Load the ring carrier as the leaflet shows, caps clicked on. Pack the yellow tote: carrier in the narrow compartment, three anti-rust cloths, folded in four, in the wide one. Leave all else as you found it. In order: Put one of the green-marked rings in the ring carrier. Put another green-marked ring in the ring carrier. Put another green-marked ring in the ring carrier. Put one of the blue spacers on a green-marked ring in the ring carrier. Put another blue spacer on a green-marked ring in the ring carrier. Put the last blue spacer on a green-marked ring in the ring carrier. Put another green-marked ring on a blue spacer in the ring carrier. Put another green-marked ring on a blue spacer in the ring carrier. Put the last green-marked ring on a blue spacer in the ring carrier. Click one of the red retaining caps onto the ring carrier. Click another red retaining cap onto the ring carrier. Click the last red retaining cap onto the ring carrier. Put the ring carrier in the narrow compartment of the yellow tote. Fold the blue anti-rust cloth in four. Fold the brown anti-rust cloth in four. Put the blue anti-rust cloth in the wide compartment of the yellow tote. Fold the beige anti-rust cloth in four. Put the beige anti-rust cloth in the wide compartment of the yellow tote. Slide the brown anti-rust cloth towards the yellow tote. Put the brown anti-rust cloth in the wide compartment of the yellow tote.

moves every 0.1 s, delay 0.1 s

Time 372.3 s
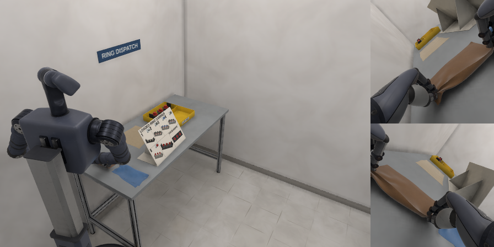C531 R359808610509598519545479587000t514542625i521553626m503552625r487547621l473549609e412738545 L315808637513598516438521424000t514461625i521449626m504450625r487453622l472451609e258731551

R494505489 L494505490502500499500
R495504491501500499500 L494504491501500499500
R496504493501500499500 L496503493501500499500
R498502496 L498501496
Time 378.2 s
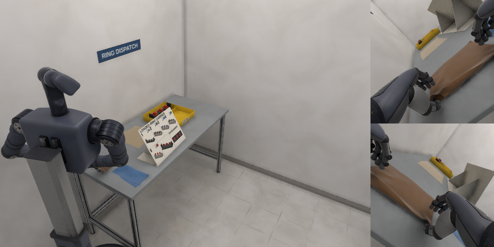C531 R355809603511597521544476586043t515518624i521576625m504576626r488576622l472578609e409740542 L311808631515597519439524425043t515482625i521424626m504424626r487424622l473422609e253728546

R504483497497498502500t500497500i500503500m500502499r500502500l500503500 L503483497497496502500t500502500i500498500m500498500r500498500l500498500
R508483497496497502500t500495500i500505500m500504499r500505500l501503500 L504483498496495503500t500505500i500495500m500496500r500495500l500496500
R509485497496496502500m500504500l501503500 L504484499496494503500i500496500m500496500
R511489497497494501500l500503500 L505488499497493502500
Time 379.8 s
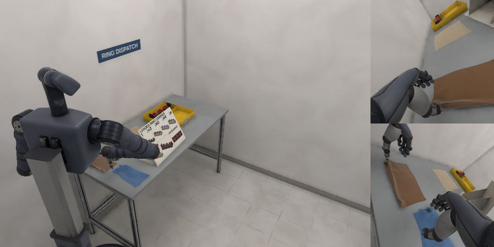C531 R378792596500600507493493600058t515510624i521583625m504583625r488584622l472586609e455727544 L320793629502600506480507402058t515490625i521417625m504417626r487416621l472414609e279747530

R505498499499497500500 L502498500499496501500
hold
R501500500500499500500 L500500500
R500500500
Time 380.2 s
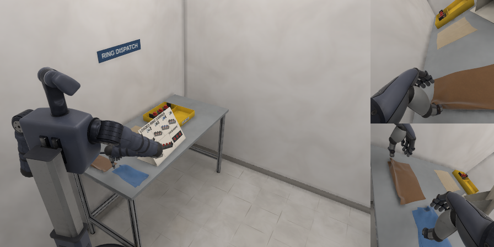C531 R380791596499600505488495599058t515510624i521583625m504583625r488584622l472586609e459725544 L321792629501600505486505401058t515490625i521417625m504417626r487416621l472414609e283748530

hold
Rt500504500i500496500m500496500r500496500l500496500 L501500500t500504500i500496500m500496500r500496500l500496500
R501500499t501509500m500498500 L502501500500499500500t500512500i500488500m500488500r500488500l500489497
R502500499500498500500t500503500i500497500m500497500r500497500l500497500 L504501500500497500500t500518500i500484501m500482500r500485500l500485494
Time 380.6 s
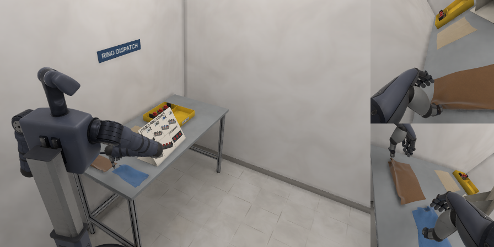C531 R380791596499600505488495599054t515512624i521581625m504581626r488582622l472584609e459724544 L322792629501600505486505401063t515492625i521415625m504414626r487414622l472411609e283748530

R502501499500497499500t501510499i500495499m500497499 L506502500499495500500r500488500l500490496
R503501499500497499500t500498500i500499500m500499500 L507503501499494500500i500493499r500492500l500494497
R503501498500496500500i500501500 L507504501499494500500e510502501
R504501497500495500500 L507504500500494500500e506501502
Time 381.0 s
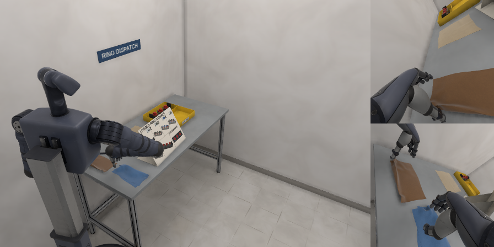C531 R382792595500600505484495598045t515518624i521578625m504579625r488580622l472582609e460724544 L324794629501600504494504400094t515508624i521400626m504398626r487398622l472399604e288749530

R505501497501494499500 L507504500500494500500e506501502
R506501496501494499500 L508504500499494500500e507501503
R506501496500493499500 L508503500499494500500e506501504
R507502496500492498500 L508503500500494500500e506501504
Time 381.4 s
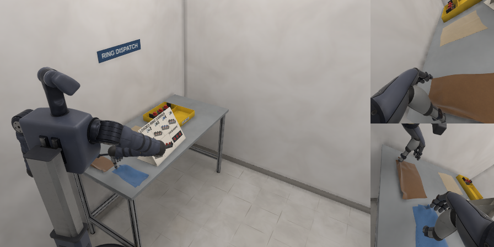C531 R384792594500600506475494597050t515515624i521579625m504579625r488580622l472582609e463722543 L327795629500600503503503400094t515508624i521400626m504398626r487397622l472399604e291750531

R508503496500491498500 L507504501500494500500e506501504
R508503495500490498500 L507504500499495500500e506501504
R509502495500489498500 L507504500499495500500e506500505
R509503493500489498500 L508503500500494500500e506500505
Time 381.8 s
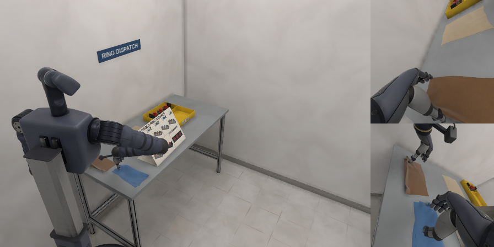C531 R387793592503600507461495592050t515515624i521579625m504579625r488580622l472582609e467718542 L330797629500600503511502401094t515508624i521400626m504398626r487397622l472398604e293750533

R510503494501489498500 L508503500500494500500e506500505
R510503494500489499500 L507504500499494500500e506501506
R510502494500489498500 L507504501499494500500e506500507
R510502494500488498500 L507504501500494500500e506500506
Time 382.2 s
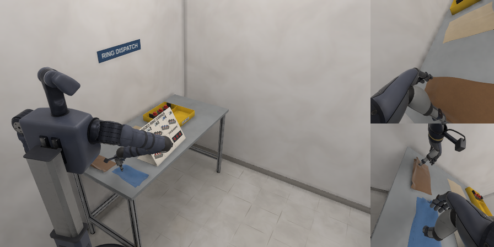C531 R392794589504600508446496584050t515515624i521579625m504579625r488580622l472582609e472714542 L334799630500600502520502402094t515508624i521400626m504398626r487397622l472398604e296750535

R510503494500488498500 L507504500500494500500e505500506
R510503495500489498500 L507504500499494500500e505500506
R509503494500490498500 L506504500499494500500e505499507
R508503494500490499500 L506505500499495500500e504499506
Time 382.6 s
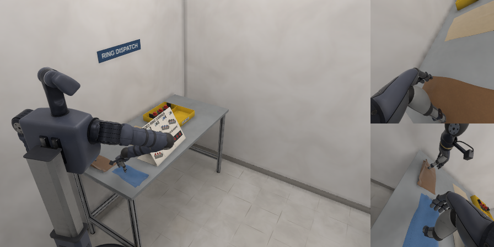C531 R396796587506599509433497574050t515515624i521579625m504579625r488580622l472582609e475709542 L337800630500600501529501404094t515508624i521400626m504398626r487397622l472398604e298750538

R508502496500491499500 L505507500500496500500e503499506
R508502496500492498500 L505507501500496500500e502499507
R507502496500493498500 L505508501500497500500e501499507
R505502496500493499500 L504509500500498500500e500499506
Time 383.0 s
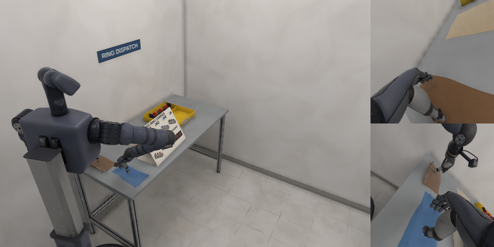C531 R399797585507599510423499564050t515515624i521579625m504579625r488580622l472582609e477704543 L339803630500600501536501407094t515508624i521400626m504398626r487397622l472398604e300750540

R504501497500494499500 L504510500500498500500e500499506
R504501497500495499500 L503511500500498500500e500499506
R503500498500496500500 L503511500500498500500e500499506
R503501499500497500500 L503510500500498500500e500498506
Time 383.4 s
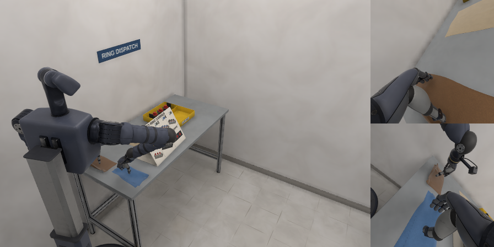C531 R401797584507599511418500557050t515515624i521579625m504579625r488580622l472582609e478702543 L340808630500600501538501408094t515508624i521400626m504398626r487397622l472398604e300749543

R502501499500498499500 L503509500500498500500e500498506
R501500499500498499500 L502508500e499498506
Le499499503
L501501500
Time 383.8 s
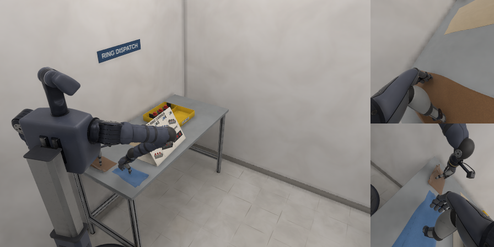C531 R402797583508599512416500555050t515515624i521579625m504579625r488580622l472582609e479700544 L341812630499600501540501408094t515508624i521400626m504398626r487397622l472398604e300748546

hold
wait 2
L500500500
R500500500 L500501500
hold
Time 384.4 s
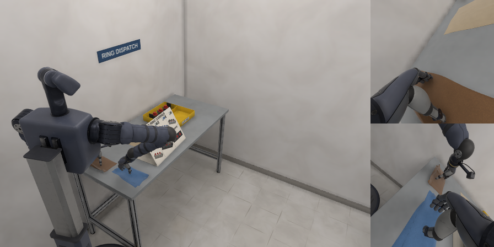C531 R402797583508599512416500555050t515515624i521579625m504579625r488580622l472582609e479700544 L342812630500600501540501408094t515508624i521400626m504398626r487397622l472398604e300748546

hold
L500501500
hold
hold
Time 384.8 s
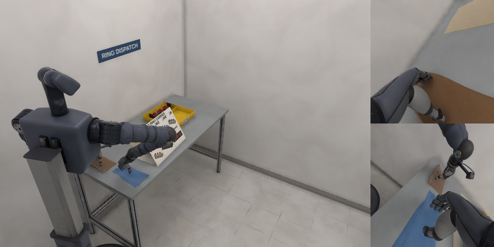C531 R402797583508599512416500555050t515515624i521579625m504579625r488580622l472582609e479700544 L342812630500600501540501408094t515508624i521400626m504398626r487397622l472398604e300748546

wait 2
L501500501500501500500
L502501503500505500500
L504501506500509500500
L505501508500512500500
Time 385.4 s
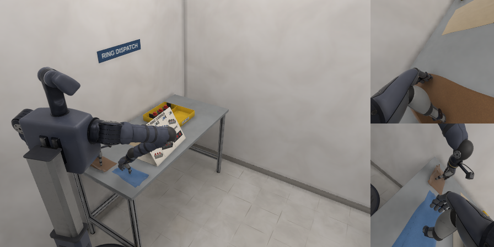C531 R402797583508599512416500555050t515515624i521579625m504579625r488580622l472582609e479700544 L342813631500600501536501407094t515508624i521400626m504398626r487397622l472398604e300748547

L506501508500513499500
L506501508500514499500
L508501510500516500500
L508501511500517500500
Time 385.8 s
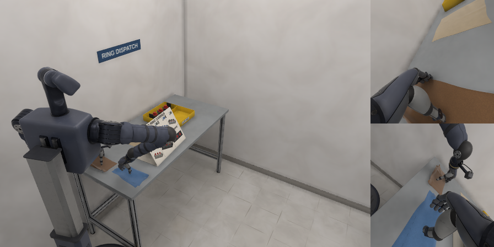C531 R402797583508599512416500555050t515515624i521579625m504579625r488580622l472582609e479700544 L345813635500600501516501401094t515508624i521400626m504398626r487397622l472398604e297747550

L509502511500518500500
L509502511500518500500
L509502511500519500500m500499500
L510502512500519499500
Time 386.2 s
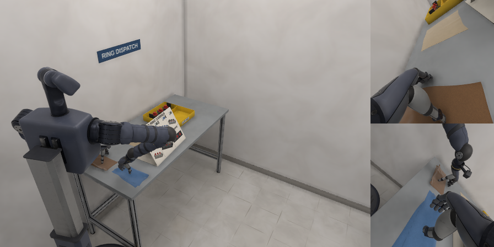C531 R402797583508599512416500555050t515515624i521579625m504579625r488580622l472582609e479700544 L349813640500600501489501401095t515509624i521400626m504398625r487397622l472398604e294744556

L510502513500520499500m501499500
L510502513500520499500
L509502513500520500500
L510502512500520500500
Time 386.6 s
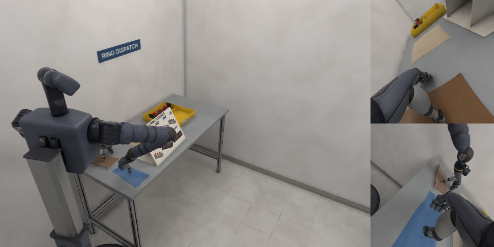C531 R402797583508599512416500555050t515515624i521579625m504579625r488580622l472582609e479700544 L354813645501600501460501408096t515510624i521400626m504397625r487397622l472398604e292740565

L510502512500520500500t500497501
L509502512499519499500
L508501511499519499500
L508501510500518500500t500496501
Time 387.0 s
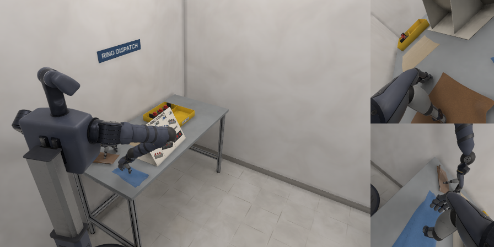C531 R402797583508599512416500555050t515515624i521579625m504579625r488580622l472582609e479700544 L358813650501600500436501423096t515510624i521400626m504397625r487397622l472398604e294733576

L506501507500517500500
L504501502500516500500t500497501
L502501499500516499500
L501502498500515499500m500501500
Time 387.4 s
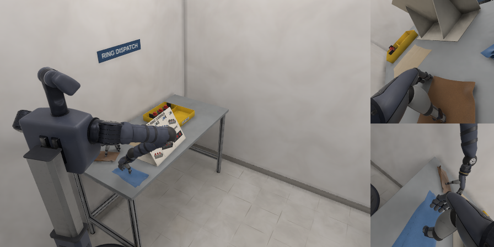C531 R402797583508599512416500555050t515515624i521579625m504579625r488580622l472582609e479700544 L360813653500600500419501442094t516508624i521400626m504397625r487397622l472398604e299728583

R500500500 L501502499500513500500
L501502499500511500500
L501502498500508499500t499499500
Lt498499500i500497499
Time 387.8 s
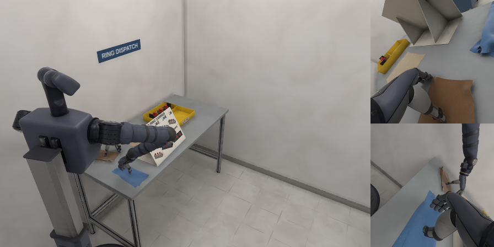C531 R402797583508599512416500555050t515515624i521579625m504579625r488580622l472582609e479700544 L360813653501600500410501457094t516508624i521400626m504398625r487397622l472398604e304726585

L500501499500501500500
hold
Li500498499
hold
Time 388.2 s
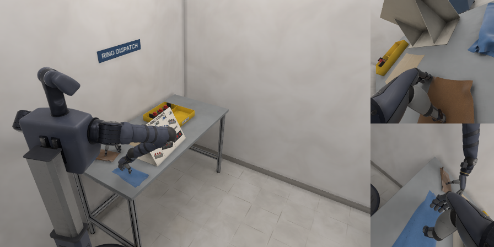C531 R402797583508599512416500555050t515515624i521579625m504579625r488580622l472582609e479700544 L360813653501600500409501458094t515508624i521400626m504398625r487397622l472398604e305726585

hold
Li500496499
Rt500499500m500501500
Ri500501500l500501500 L500499499t499499500i500495498
L500494499t499498500m500501500l500499499
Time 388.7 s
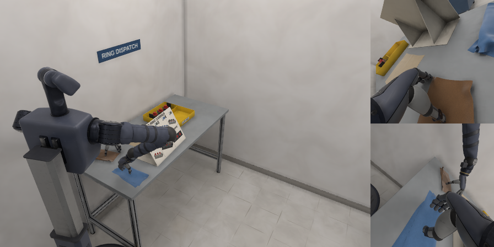C531 R402797583508599512416500555050t515514624i521579625m504580625r488580622l472582609e479700544 L360813653501600500409501458095t515508624i521399626m504398625r487397622l472398604e305726585

R499500501 L500490499t500494501i500507500m500505500r500505500l500505503
L501487498t501495500i500507499l500506503
R499501501500501500500 L502487495500502500500t501495500i500502499m500505500r500505500
L503488492500505500500t500499500i500499500m500501500r500505500l500501501
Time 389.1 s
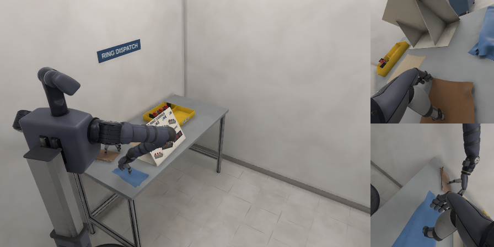C531 R402797584508599511416500555051t515514624i521580625m504580625r488580622l472583609e478700544 L361810652501600500409501459085t515503625i521405626m504402625r487401622l472402606e300726585

L506488488500508500500t500486501i500507501m500506500r500503500l500501500
R500500501 L508487484499510500500t500499500i500501500m499500500r500502500
R499501502 L509488482499511500500t500492500i500504500m500502500r500504500l500503501
R499501502500501500500 L511489481500512500500t500502499i500501499m500504500l500504501
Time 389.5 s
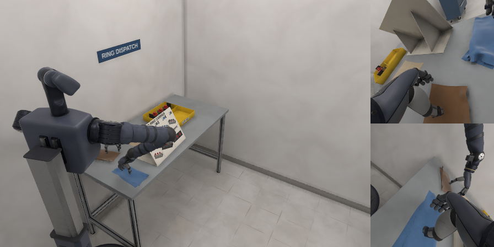C531 R402798584508599511417500555051t515514624i521580625m504580625r488580622l472583609e478701544 L363804647501600500405501468072t515494625i521409626m504406625r487405622l473407608e295726584

R499501501 L512491481500512500500t500499499i500509499m500510500r500505500l499504501
R499501501 L512493482500512500500t500498500i500504500m500505500r500505500l499502500
R499501502501501500500 L513495483499512500500t500496500i500504500m500505500r500505500l499499499
R499501502 L514497483499511500500t500489500i500506500r500504500
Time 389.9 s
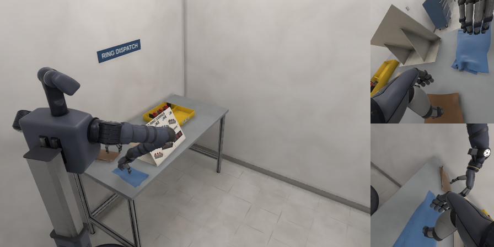C531 R401798584508599511417500556051t515514624i521580625m504580625r488580622l472583609e478701545 L368800640501600501401501486066t515494624i521414625m504413625r487411622l473416611e293725584

R499501501500501500500 L514498483500511500500t501477497i500513499m500506499
R498501501 L514499482500512500500t500495500i500503500m500503500
R498501501500501500500 L514498483500512500500t500508500i500495500m500499500
R498501502 L514498483500511500500m500498501
